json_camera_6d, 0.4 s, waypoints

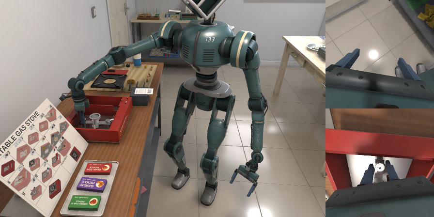R -430 57 1338, 0 84 54, -22 -53 82, 34. L 446 458 1425, -41 90 16, -60 -40 69, 110. Base. Camera 1618, -1 -85 -53
{"right": {"position": [-0.430, 0.057, 1.338], "rotation": [-0.976, 0.117, -0.182, -0.216, -0.525, 0.823], "gripper": 0.034}, "left": {"position": [0.446, 0.458, 1.425], "rotation": [-0.684, -0.182, -0.706, -0.604, -0.400, 0.689], "gripper": 0.110}, "base": [0.000, 0.000, 0.000]}

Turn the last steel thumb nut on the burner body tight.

{"right": {"position": [-0.430, 0.057, 1.338], "rotation": [-0.976, 0.118, -0.183, -0.218, -0.522, 0.824], "gripper": 0.000}, "left": {"position": [0.446, 0.458, 1.425], "rotation": [-0.685, -0.182, -0.706, -0.604, -0.400, 0.689], "gripper": 0.110}, "base": [0.000, 0.000, 0.000]}
